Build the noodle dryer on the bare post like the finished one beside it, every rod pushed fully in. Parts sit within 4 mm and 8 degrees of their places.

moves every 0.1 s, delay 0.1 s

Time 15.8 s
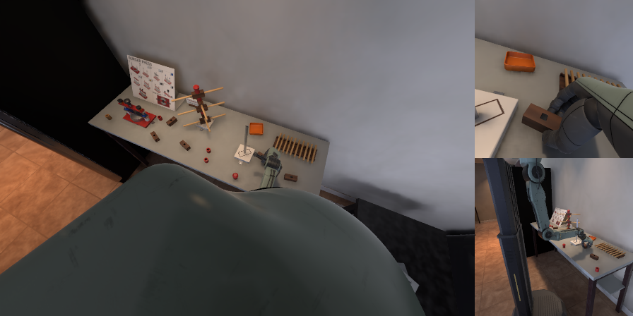C562 R545732373477596519562499579027t520533649i531578650m508578650r486548577e512663257 E544562

R502488500t501516496i499491498m499492498r500500497
R504475501499499501500r500500497
R504461507499495501500r500501497
R502451514499491501500t501517496r500501497
R499445518499488502500t502519495i499489497m500491496r500501497
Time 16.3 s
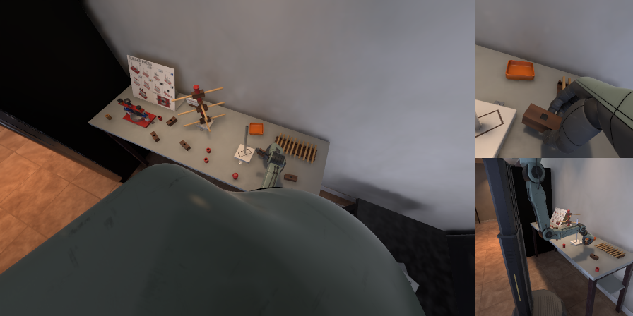C562 R546720374476596517558501581027t519533649i531578650m508578650r486549572e512663258 E544562

R496444519500487502500t502522494m500490496r500501497
R493443518500485502500i499488497m500489496r500501497
R492443515501485502500t502523493r500501498
R491443514502485502500r500502499
R488443513502485502500
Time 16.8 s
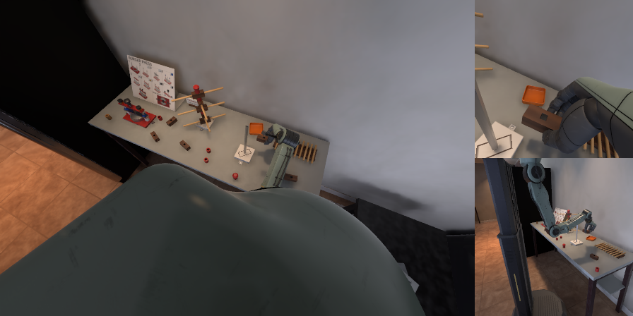C562 R542689383469595510535501594026t519533649i531578650m508578650r486551568e519660270 E544562

R486443512503484502500
R484444511503483502500
R480445508502482501500
R476447504502481500500
R472458500501479499500
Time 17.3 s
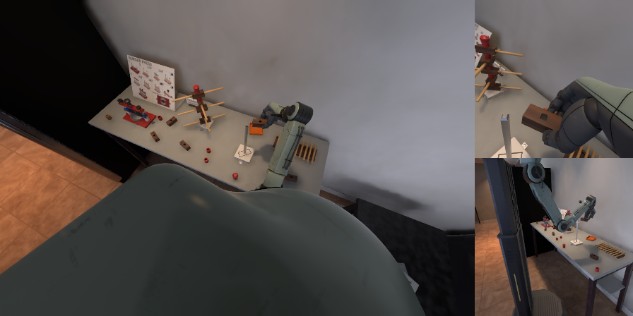C562 R533659388466594504504497600026t519533649i531578650m508578650r486552568e526653286 E544562

R468470496500477497500
R468485494499479497500
R473497494498482497500
R482506495498488498500
R491509497499494499500
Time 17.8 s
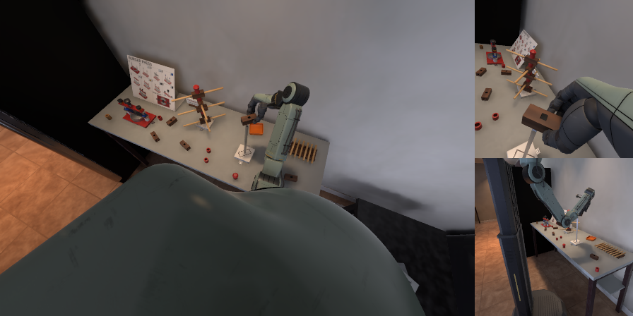C562 R518649385472596491468499595026t519533649i531578650m509578650r486552568e526647297 E544562

R497507499t503519495i498490497m499491497
R500502500500500501500t502516496i498492497m499492497r500500499
R500500500
hold
R500500500i499491498
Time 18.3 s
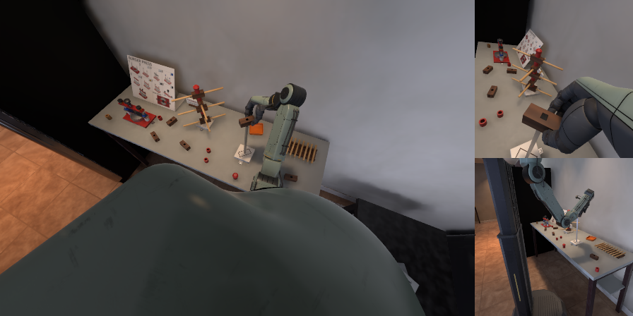C562 R516651385472596490465500594027t520533649i531579650m508578650r486552567e525648297 E544562

R501504500501500500500
R501509500502499501500
R501512500
R500512500500500500500
R500512500
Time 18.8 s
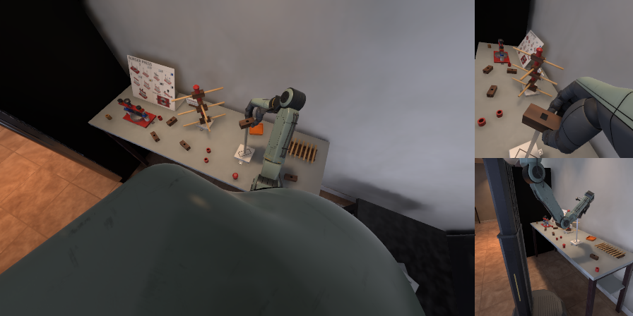C562 R517655385472596491464498593027t520533649i531579650m508578650r486552567e524649295 E544562

R500511500
hold
R500502499
hold
hold
R499513500
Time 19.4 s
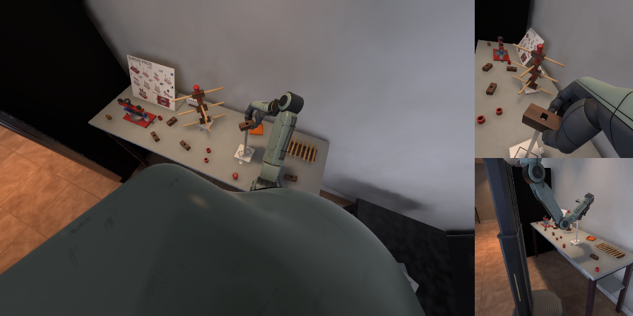C562 R517659385472596491464498593027t520533649i531579650m508578650r486552567e524650293 E544562

R500528500
R500542500
R500550500t501518495i499490497m500491497
R500555499t501517495m500492497
R500556500t501519495i499489497m500491497
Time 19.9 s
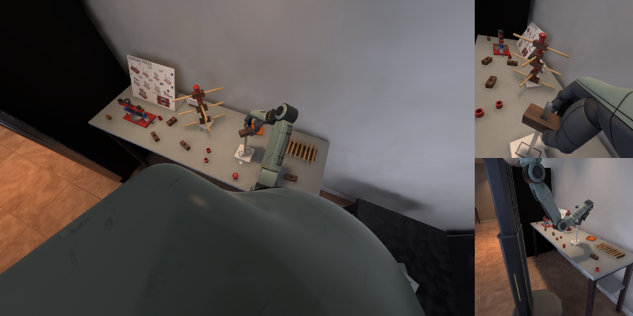C562 R516676385472596491464499593027t520533649i531579650m508578650r486552567e522653288 E544562

R500557500t502521494m499490496
R500557499t502523494i498488497m499489496
R500556499
R500554500t502517496i499491498m500492497
R500547500t500506499i500497499m500497499
